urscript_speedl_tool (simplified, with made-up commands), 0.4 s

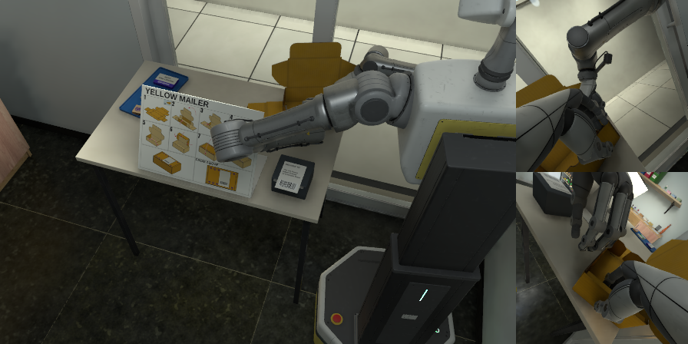R 311 1263 1286, 7 100 1, -99 7 -11, 3, tips 18 48 133, 26 68 134, 7 67 131, -10 65 130. L 274 1200 1178, 23 95 23, -44 31 -84, 30, tips 15 -26 134, 25 -73 135, 7 -73 135, -11 -74 131. Base. Camera 2090, -1 79 61, 100 1 0

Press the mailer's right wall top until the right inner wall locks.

right: speedl(in_tool([-0.001, 0.000, 0.001, 0.00, 0.00, 0.00]), a=5)
right: rq_move(255)
right: set_thumb([0.000, 0.000, 0.000])
right: set_index([0.000, 0.000, 0.000])
right: set_middle([0.000, 0.000, 0.000])
right: set_ring([0.000, 0.000, 0.000])
left: speedl(in_tool([0.026, -0.032, 0.023, 0.43, -0.29, -0.32]), a=5)
left: rq_move(180)
left: set_thumb([0.001, -0.003, 0.000])
left: set_index([0.000, 0.000, 0.000])
left: set_middle([0.000, 0.000, 0.000])
left: set_ring([0.000, 0.000, 0.000])
set_base([0.000, 0.000, 0.000])
